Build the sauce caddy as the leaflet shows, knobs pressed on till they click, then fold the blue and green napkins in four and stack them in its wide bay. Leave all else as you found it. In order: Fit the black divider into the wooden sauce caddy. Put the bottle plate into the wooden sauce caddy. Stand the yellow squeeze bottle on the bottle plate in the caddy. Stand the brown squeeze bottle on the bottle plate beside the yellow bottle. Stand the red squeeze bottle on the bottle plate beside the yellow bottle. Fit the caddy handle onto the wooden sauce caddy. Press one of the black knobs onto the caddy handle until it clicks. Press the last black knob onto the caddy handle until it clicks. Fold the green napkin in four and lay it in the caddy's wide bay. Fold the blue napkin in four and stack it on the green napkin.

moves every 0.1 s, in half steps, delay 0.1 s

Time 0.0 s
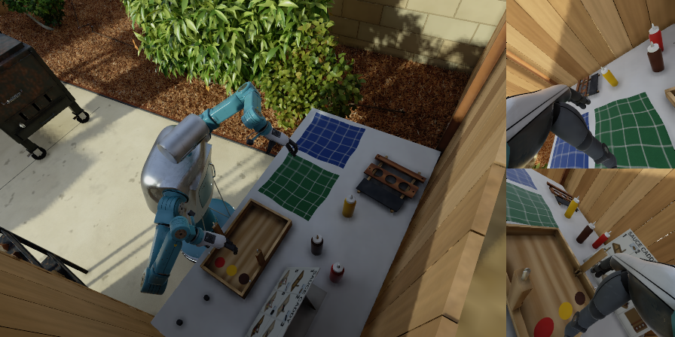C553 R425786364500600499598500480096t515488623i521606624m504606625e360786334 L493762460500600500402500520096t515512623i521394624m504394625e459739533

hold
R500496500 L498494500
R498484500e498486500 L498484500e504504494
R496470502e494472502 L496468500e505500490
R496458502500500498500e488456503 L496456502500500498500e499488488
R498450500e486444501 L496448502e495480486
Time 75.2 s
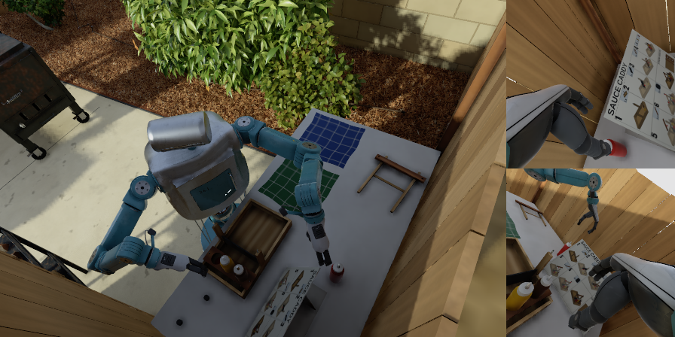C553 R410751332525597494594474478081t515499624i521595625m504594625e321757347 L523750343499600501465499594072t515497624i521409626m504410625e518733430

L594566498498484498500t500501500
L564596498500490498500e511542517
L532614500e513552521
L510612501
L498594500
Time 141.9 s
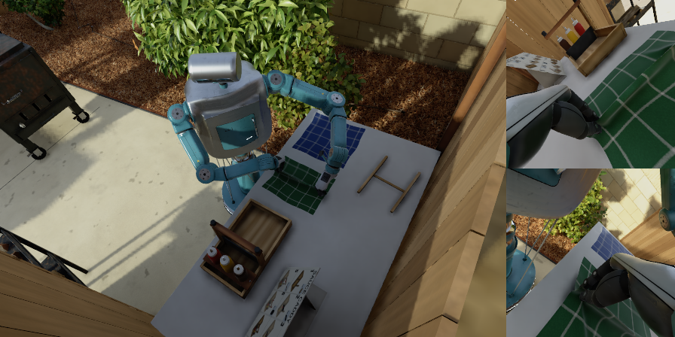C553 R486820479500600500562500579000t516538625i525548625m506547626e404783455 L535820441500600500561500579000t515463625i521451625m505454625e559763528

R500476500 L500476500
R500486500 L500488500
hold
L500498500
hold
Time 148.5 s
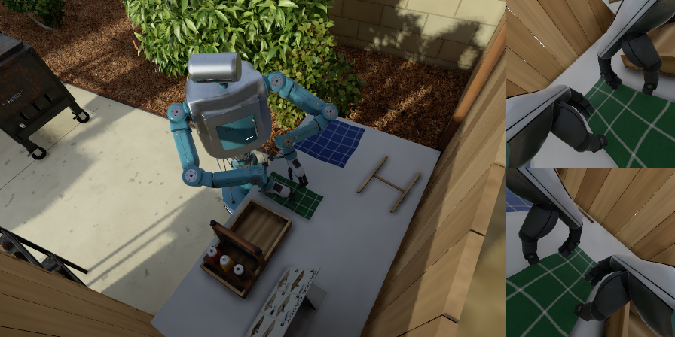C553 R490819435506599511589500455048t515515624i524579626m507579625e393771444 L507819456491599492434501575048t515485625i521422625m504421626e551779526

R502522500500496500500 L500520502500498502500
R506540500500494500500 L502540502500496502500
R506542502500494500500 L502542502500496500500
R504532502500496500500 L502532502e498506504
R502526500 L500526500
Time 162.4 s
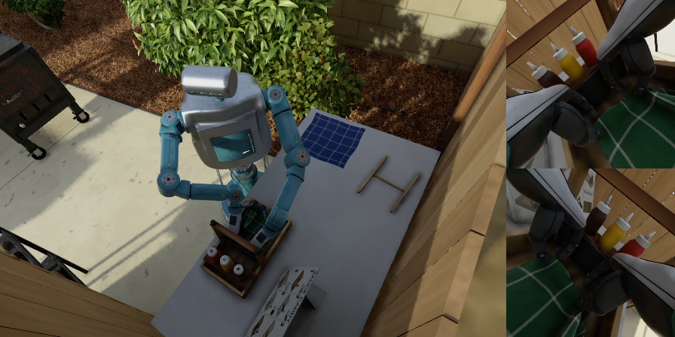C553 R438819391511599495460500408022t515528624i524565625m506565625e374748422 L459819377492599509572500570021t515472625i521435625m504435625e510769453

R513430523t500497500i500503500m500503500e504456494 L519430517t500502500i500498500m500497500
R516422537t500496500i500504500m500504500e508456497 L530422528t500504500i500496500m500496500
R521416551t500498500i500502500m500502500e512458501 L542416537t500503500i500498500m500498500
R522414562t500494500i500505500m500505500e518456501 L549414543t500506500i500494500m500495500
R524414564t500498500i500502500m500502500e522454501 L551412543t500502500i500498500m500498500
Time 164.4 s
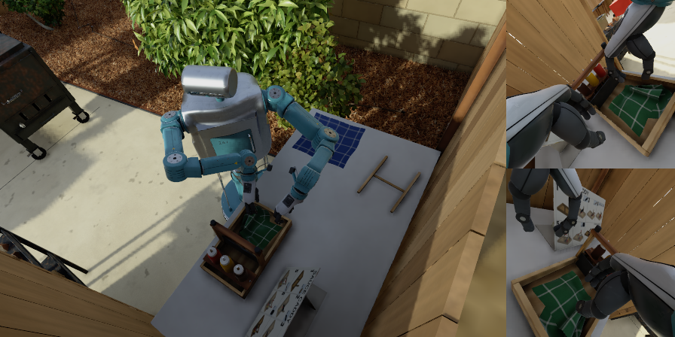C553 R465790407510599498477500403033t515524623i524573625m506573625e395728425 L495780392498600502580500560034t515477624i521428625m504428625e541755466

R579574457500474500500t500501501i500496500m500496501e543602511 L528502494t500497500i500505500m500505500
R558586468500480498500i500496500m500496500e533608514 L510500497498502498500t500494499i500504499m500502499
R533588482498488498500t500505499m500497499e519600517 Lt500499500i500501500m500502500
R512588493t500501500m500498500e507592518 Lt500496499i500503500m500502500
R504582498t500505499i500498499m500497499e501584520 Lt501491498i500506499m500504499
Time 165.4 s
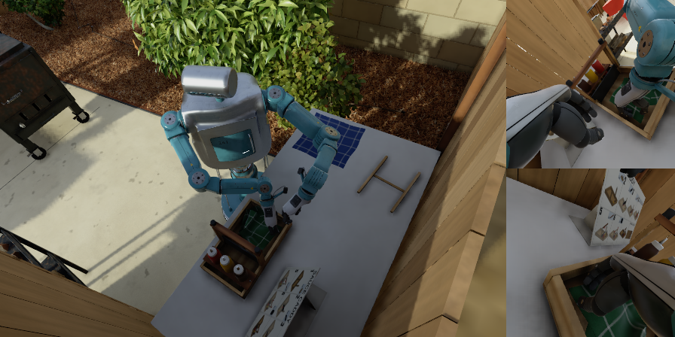C553 R478825400510599499492500400025t515527624i524567625m506567625e403765433 L499780391500600500582500558025t515473624i521433626m504432625e542754466

R500512500
hold
L500500500
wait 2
Rt500502501i500496500m500499501
Rt500504501i500494500m500496501
Ri500494500
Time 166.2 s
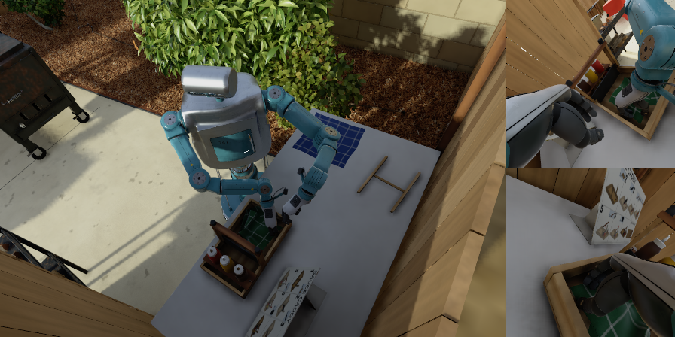C553 R478825399510599499492499400022t515528625i524564626m506566625e403765434 L499780391500600500582500558025t515473624i521433626m504432625e542754466

Rt500505500i500494500m500495500
Rt500506500i500494500m500499500
Rt500506500i500494500
Rt500505500i500494500
Rt500506500i500493500
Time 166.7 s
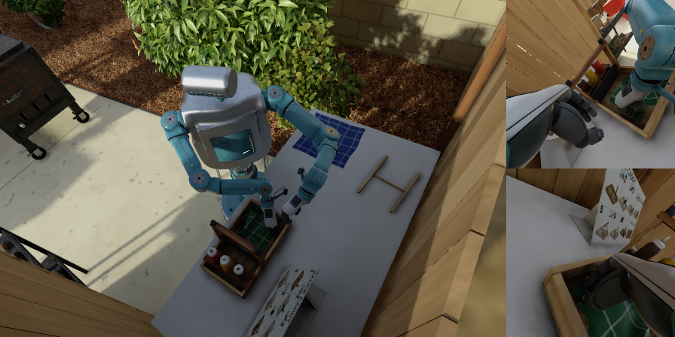C553 R478825399510599498492499400010t516536625i524555626m506566625e403765434 L499780391500600500582500558025t515473624i521433626m504432625e542754466

Rt499506500i500493499
Rt499506500i500493499
Rt500507500
hold
Rt501508497i498496499m500496499
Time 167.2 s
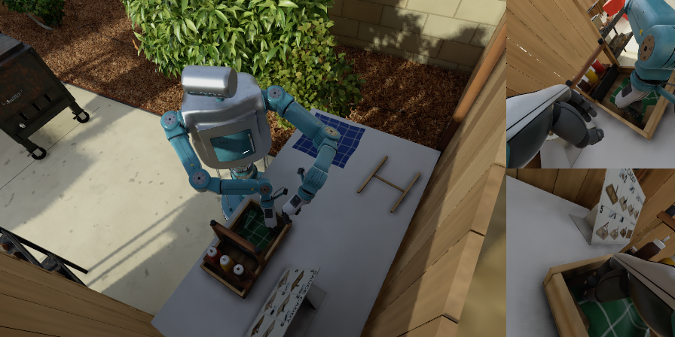C553 R478825399510599499492499400000t515542626i525549625m506566626e403765434 L499780391500600500582500558025t515473624i521433626m504432625e542754466

R500506502t502521492i496490496m499489497
Rt504532485i494485493m499483494
Rt505533484i494483492m499485494
Rt506526486
hold
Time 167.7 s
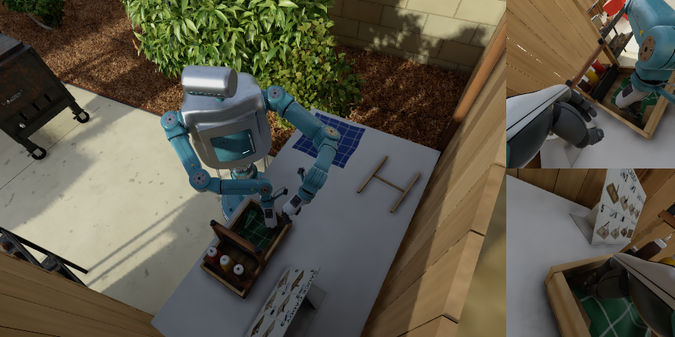C553 R478826400510599499492500400000t513552622i523546624m505558623e403766434 L499780391500600500582500558025t515473624i521433626m504432625e542754466

R498498500i495486493
R496486500
R494470500
R490462501500496500500
R486460503500490502500m500490495
R474454504500476504500e456470473
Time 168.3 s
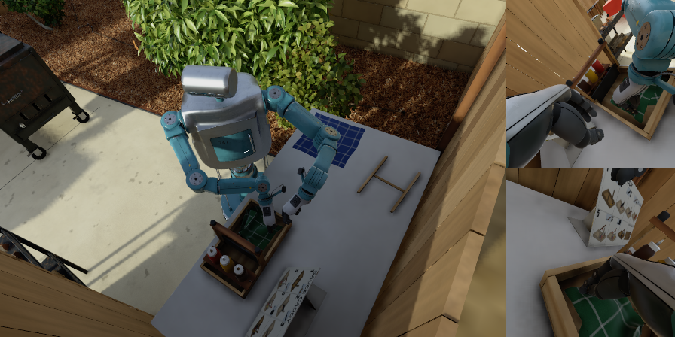C553 R476819400510600499495500400000t513553622i523545624m505558623e399763431 L499780391500600500582500558025t515473624i521433626m504432625e542754466

R463446508500464506500t505522486i496490494e436462466
R453446509500452506500e420462467
R445450512499444508500e410464472
R439462514499438508500t505518490i498492496m500491496e403466480
R439476516497438508500t503510494i500496499m500495498e403472488
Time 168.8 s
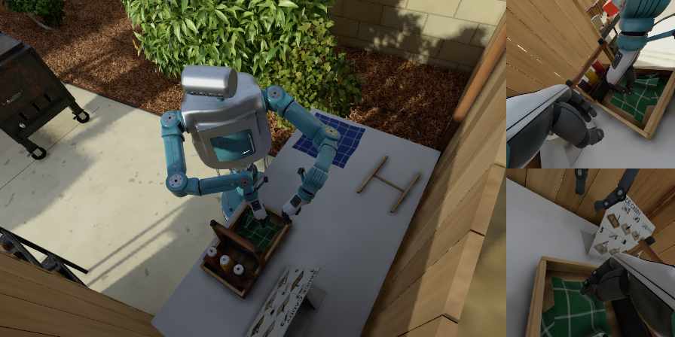C553 R463806403504600501538499408000t514554621i523544623m505558624e378753423 L499780391500600500582500558025t515473624i521433626m504432625e542754466

R447486515498446506500t501503498i500500501m500499500
R459492511500458504500t499495501i500504502m500503502
R478496507500476504500t499495501i501503501m500504501
Rt500496501m500503501
Ri501502501
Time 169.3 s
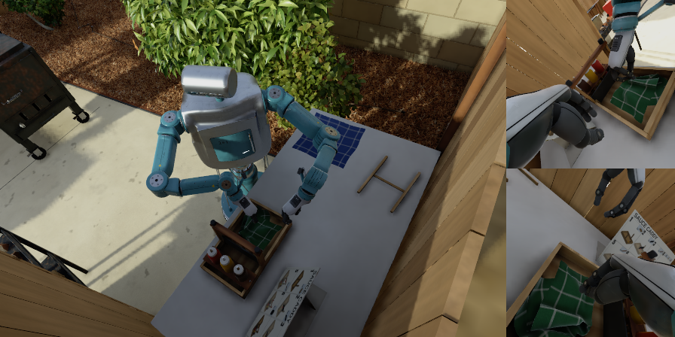C553 R454804405500600499565500424000t512549621i524546624m505562625e365750423 L499780391500600500582500558025t515473624i521433626m504432625e542754466

R500500500
Rm501499500
R504502498502508498500t501497501i501503501
R514504493502524496500t501493501i502506502m501498500
R525506490500538496500t501488502i501507501
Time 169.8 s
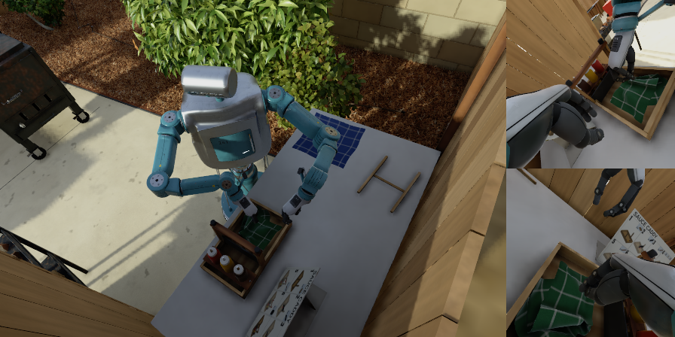C553 R455804405501600501559500419000t513546622i526550626m506561625e367751423 L499780391500600500582500558025t515473624i521433626m504432625e542754466

R531506488500546496500t501486501i500509500m500501500
R533506488500550496500t501492501i500507501m500499500e564510502
R533506488500552494500t501491501i500511500m500505500
R533506486500552494500t501496501i499506500m500502500
R533508486500550496500t501492500i499508499m500507500
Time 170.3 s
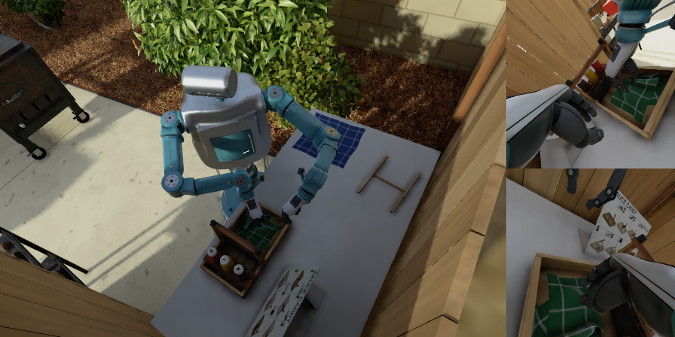C553 R464806401506600500517499402017t514531624i526562627m506563625e383755424 L499780391500600500582500558025t515473624i521433626m504432625e542754466

R533508488500550496500t501497500i498503499m500502500
R533506490500550494500t501493500i499507499m500506500
R533514488500546494500t500497500i499503499m500502500e569508525
R531532488500538496500t500492500i500507500m500507500e564510528
R525544492498526498500t500491500i500509500m500509500e550518527
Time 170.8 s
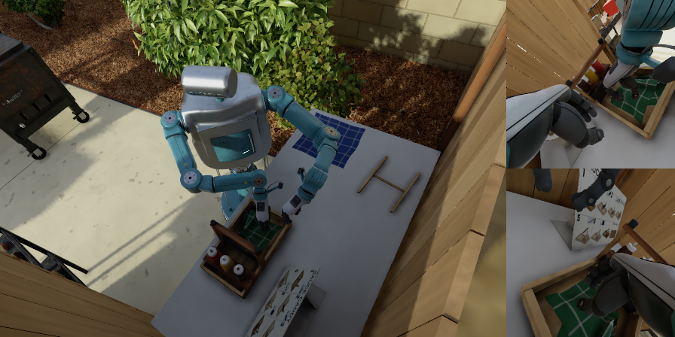C553 R473810398510600498475501403031t515524624i524570625m506570625e401758430 L499780391500600500582500558025t515473624i521433626m504432625e542754466

R516548495498512500500e531522520
R508548495i500504500e517522515
R506548496e511522515
R506542498e509518513
R504532500500500498500
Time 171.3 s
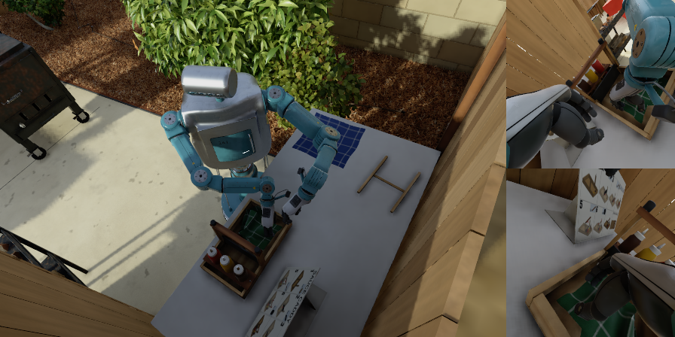C553 R475822397509600497470500405046t515516624i524577625m506577625e407763435 L499780391500600500582500558025t515473624i521433626m504432625e542754466

R500524498
R500520498
R500514500
R500510502
hold
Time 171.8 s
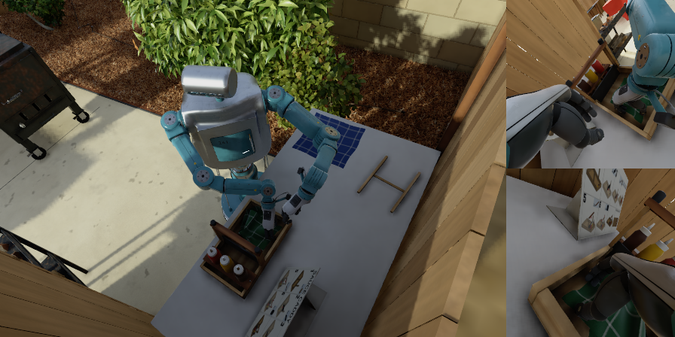C553 R475826396510599496470499405046t515516624i524577625m506577624e407765436 L499780391500600500582500558025t515473624i521433626m504432625e542754466

hold
Rm500501502
hold
Rm500502502
hold
R502508502
Rt500503501i500497500m500499502
Rt500505500i500495500m500496501
Ri500495500
Rt500505500i500495500m500500501
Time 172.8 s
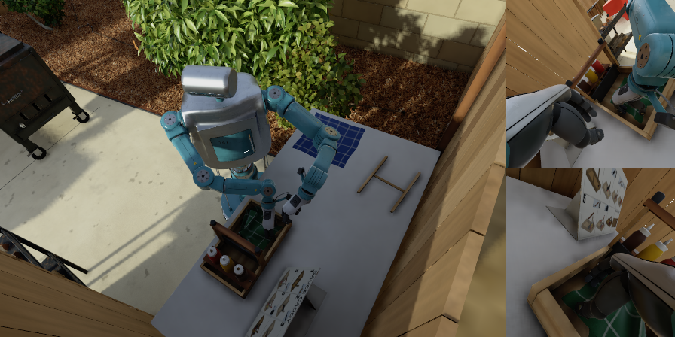C553 R475826396510599495469499405039t515520624i524573625m506575625e408765436 L499780391500600500582500558025t515473624i521433626m504432625e542755466

R502508504t500504500i500495500m500501500
Rt500504500i500495500
Rt500504500i500494500
Rt500504500i500494500m500501501
Rt500505500i500494500
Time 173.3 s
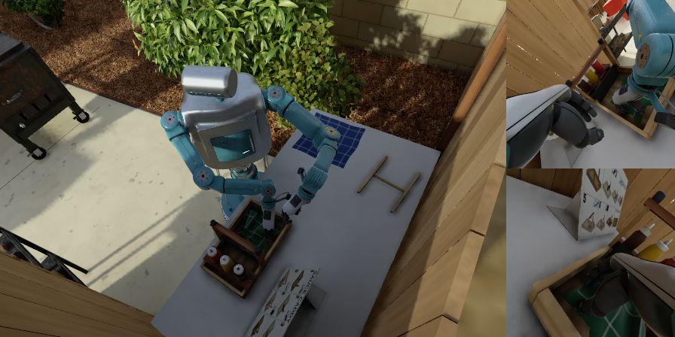C553 R476826397510599496470499405032t515524625i524565626m506577625e407765436 L499780391500600500582500558025t515473624i521433626m504432625e542754466

Rt500505500i500494500m500501501
Rt500506500i500494500
Rt500506500i500494500
Rt500507500i500494500
Rt500502499i500494499
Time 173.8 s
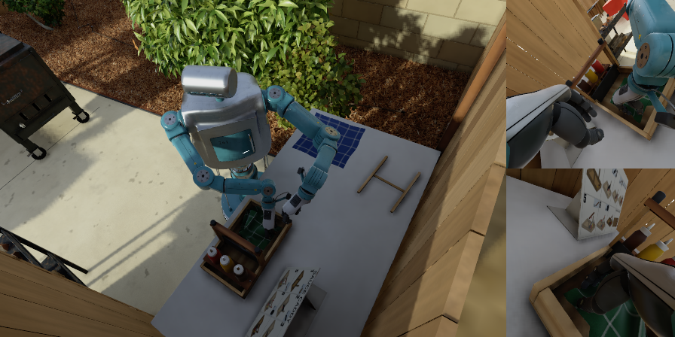C553 R476825397510599496470500405025t515527626i524556626m506578625e407765436 L499780391500600500582500558025t515473624i521433626m504432625e542754466

Ri500493499
Ri500494499
hold
Rt500507498i499499499m500498500
Rt501519494i497495497m500492498
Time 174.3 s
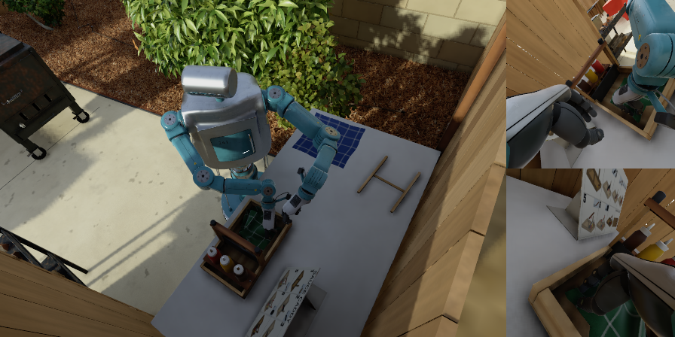C553 R476826396510599496470499405019t515529624i524548625m506577624e407765436 L499780391500600500582500558025t515473624i521433626m504432625e542754466

Rt503529489i496490495m500487497
Rt503526489i497489495m500486497
Ri497487494
R500500502t504515493i496486494m500494499
R500486502t505512495m500496499
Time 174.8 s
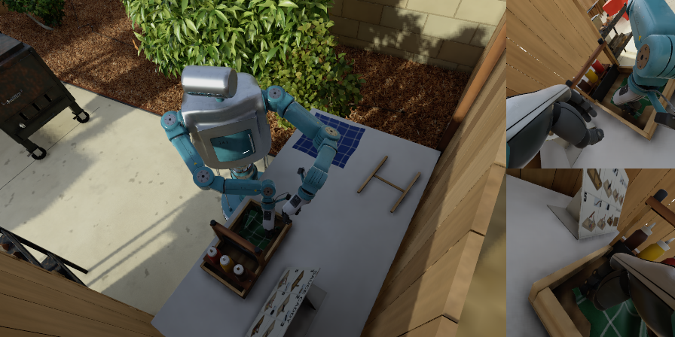C553 R476826397510599497470500405000t512550617i522545624m506562621e407765436 L499780391500600500582500558025t515473624i521433626m504432625e542754466

R496470502t506512495i496487494m500496500
R494462502500496502500t506514494m500495499
R490460501500488502500
R488466503500482502500t503490507i501504502m500502504
R490482501t503490506i502506502m500501503
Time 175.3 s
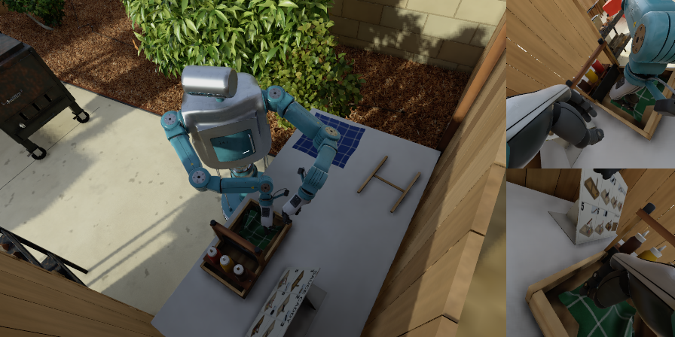C553 R474817397509600497477499403000t512550620i523543623m506561623e402762432 L499780391500600500582500558025t515473624i521433626m504432625e542754466

R498496502t503493505i501507502m500499502
Rt503497502m500496500
R498494502t503490501i501511501
R488474507t503485501i501513501m500503500
R477452515500498500500t503492502i501507501m500499501
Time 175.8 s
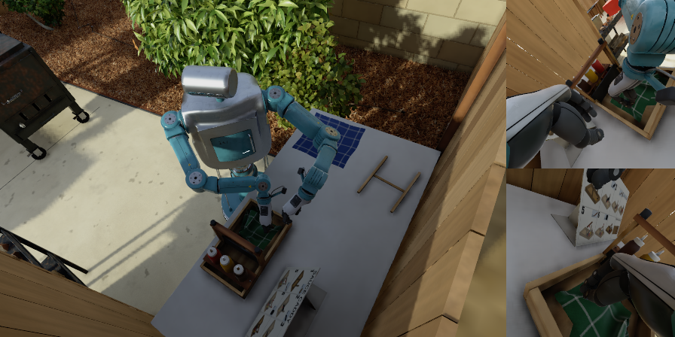C553 R472815398509600498478500402003t514538624i524553625m506559625e400761431 L499780391500600500582500558025t515473624i521433626m504432625e542754466

R466436524500494502500t501493501i500509501m500504501
R458430535500488502500i500506500m500502500 L494504502500498500500t500504501i500497500m500497500
R449434545500478504500t500491500i500510500m500508500e440468474 L480516503500490500500
R438440552500468506500t500488500i500513500m500512500 L462534503500480500500t500504500i500497500m500497500
R428444563501456508500t500485500i500515500m500515500 L441554506500470500500t500507500i500493500m500493500
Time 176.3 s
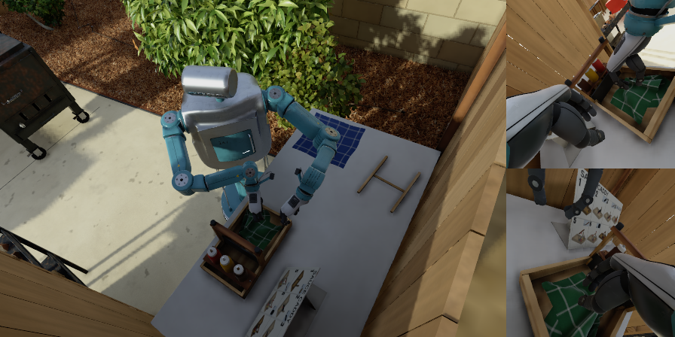C553 R460798408508600497494498400026t515526625i524567626m506568626e386754424 L495783391500600500577500564032t515477625i521430626m504430625e542757467

R419448573501448510500 L429568509500466500500t500502500i500498500m500498500
R417450577501446510500e408468492 L425578513500470502500t500506500i500494500m500494500
R423454571501450510500e414466496 L429582513500480502500t500506500i500495500m500495500
R438464556501460508500e434472502 L439582514t500505500
R457476537502472506500 L449580511498496500500
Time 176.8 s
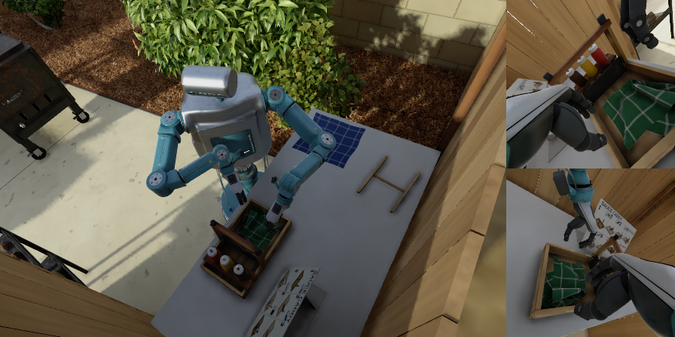C553 R441785426501600499537498407048t515516625i524578626m506578625e363747422 L477803395500600500562500579048t515485625i521422626m504421626e537768468

R481488519502486504500 L467578508
L480572505500500500500
R500500500 L494564504
L498554502
L500538500
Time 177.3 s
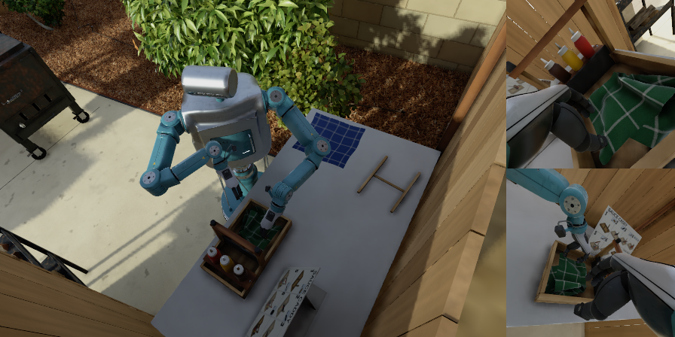C553 R438784428499600499543500410048t515516625i524578626m506578625e361745423 L472821396500600500561500579049t515485625i521421626m504421626e533776470

L500526500
L500520500
L500518500
hold
hold
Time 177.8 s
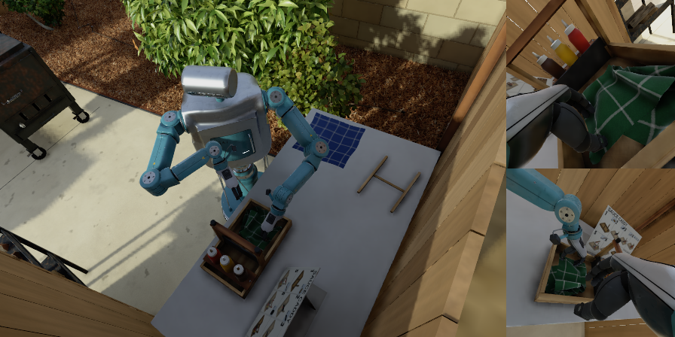C553 R438784428499600500543500409048t515516625i524578626m506578625e361745423 L472826396499600499561501579049t515486625i521422626m504421625e532778471

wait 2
L502506500
L502508500t500496500i500503500m500503500
Lt500493500i500506500m500505500
Lm500505500
Lt500498500i500506500m500505500
Li500507500m500505500
Lm500505500
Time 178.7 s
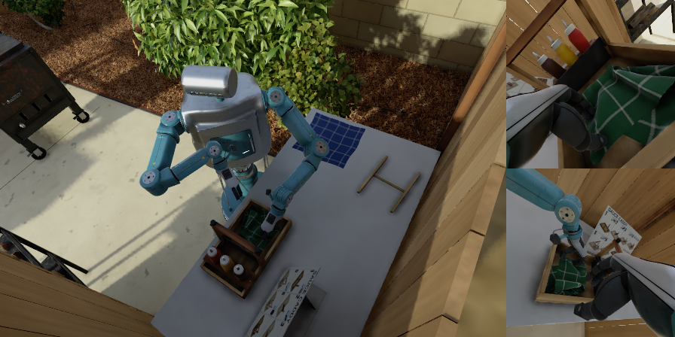C553 R438784428499600500543500409048t515516625i524578626m506578625e361745423 L472826396499600500561501579043t515485625i521426626m504427625e532778471

L502510502i500507500m500505500
Li500508500m500505500
Li500503499m500505500
Lm500505500
Lm500505500
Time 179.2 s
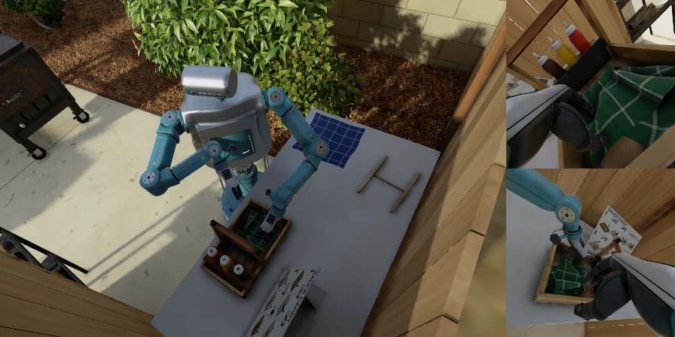C553 R438784428499600500543500409048t515516625i524578626m506578625e361745423 L471826395499600499561501579036t515484625i521430626m504435625e532778471

Lm500505500
Lm500506500
Lm500506500
Lm500506500
Lt500491499i500503500m500503499
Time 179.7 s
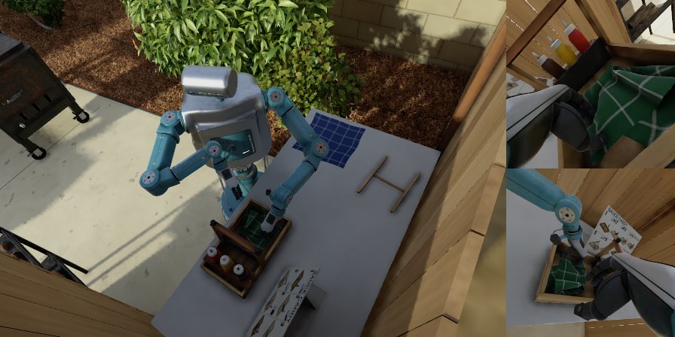C553 R438784428499600500543500409048t515516625i524578626m506578625e361745423 L471826395499600499561501579032t515484625i521431625m504442626e532778470

Lt501478495i499511497m500507496
L504510504502500500500t503468491i499519494m501511494
Lt503467489i499519493m501510495
Lt502480493i500514496m500508498
L502500502i500510497m500508498
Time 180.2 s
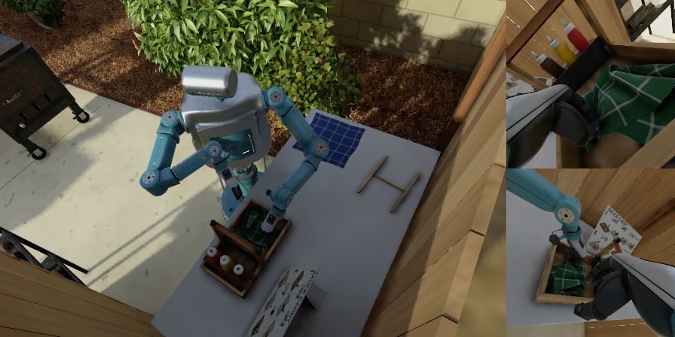C553 R438784428499600500543500409048t515516625i524578626m506578625e361745423 L472827396499600500561501579000t517461620i520445621m505450622e532779471

L502486500t502483493i500511496m501509497
L502472500t501481492i499513495m501510496
L500460500t501481492i499514495m501511496
L500456500t501480492i499515494
L500448500t501479491i500518493m502508497
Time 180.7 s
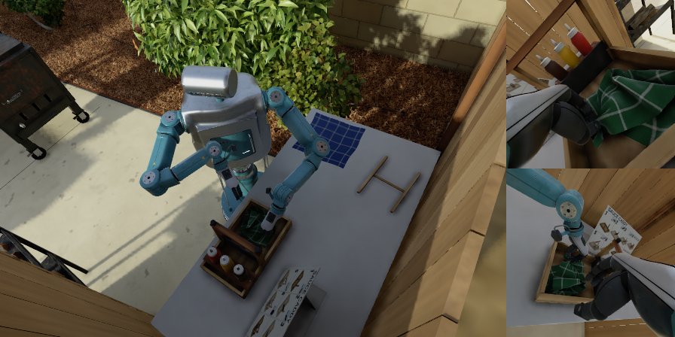C553 R438783428499600500543500409048t515516625i524578626m506578625e361745423 L472820396499600500561501579000t518459621i520445624m503456623e533776470

L502440502
L502430504t501479490i501520492e513466489
L502428504t500478490m501507496
L504426502i501520491
L504428502
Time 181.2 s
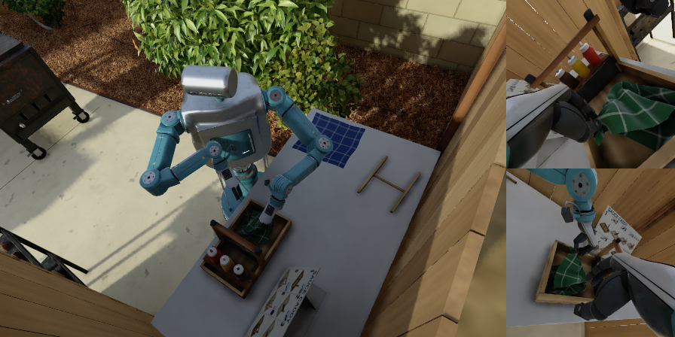C553 R438783428499600500543500410048t515516625i524578626m506578625e361745423 L472803397499600500561501579000t521458622i523445625m505462621e536768467

L502434502t498477489i497521490m500501499
L500446504
L500468502
hold
hold
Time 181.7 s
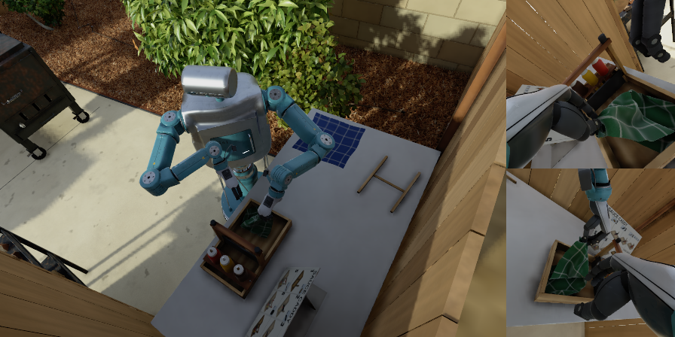C553 R438784428499600500543500409048t515516625i524578626m506578625e361745423 L473790397499600500561501579000t521457622i521444625m505463620e537763465

L500500500i498522490
hold
hold
hold
hold
